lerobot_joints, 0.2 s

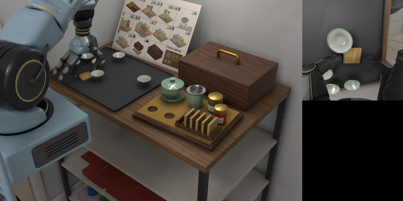R joints -20 64 36 90 -44 44 -97, 562 514 29, -8 1 -100, -99 15 8, 57, tips 0 -42 166, 30 125 157, 0 39 167, -30 124 157. Torso joints 633. Base. Camera -198 -745 838, 56 62 -56, 73 -68 -3
{"j1.pos": -20.2, "j2.pos": 64.2, "j3.pos": 36.4, "j4.pos": 89.6, "j5.pos": -44.1, "j6.pos": 44.4, "j7.pos": -96.7, "grip.pos": 38, "thumb_x.pos": 0.0, "thumb_y.pos": -42.0, "thumb_z.pos": 165.8, "index_x.pos": 30.3, "index_y.pos": 125.0, "index_z.pos": 156.6, "middle_x.pos": 0.0, "middle_y.pos": 38.7, "middle_z.pos": 167.1, "ring_x.pos": -30.3, "ring_y.pos": 124.3, "ring_z.pos": 157.0, "t1.pos": 632.7, "forward.pos": 0.0, "left.pos": 0.0, "turn_left.pos": 0.0}

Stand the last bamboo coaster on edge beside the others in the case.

{"j1.pos": -20.5, "j2.pos": 65.0, "j3.pos": 35.9, "j4.pos": 89.2, "j5.pos": -44.5, "j6.pos": 43.9, "j7.pos": -96.6, "grip.pos": 38, "thumb_x.pos": 0.0, "thumb_y.pos": -42.1, "thumb_z.pos": 166.2, "index_x.pos": 30.3, "index_y.pos": 125.6, "index_z.pos": 156.7, "middle_x.pos": 0.0, "middle_y.pos": 39.0, "middle_z.pos": 167.2, "ring_x.pos": -30.3, "ring_y.pos": 124.3, "ring_z.pos": 157.0, "t1.pos": 632.8, "forward.pos": 0.0, "left.pos": 0.0, "turn_left.pos": 0.0}
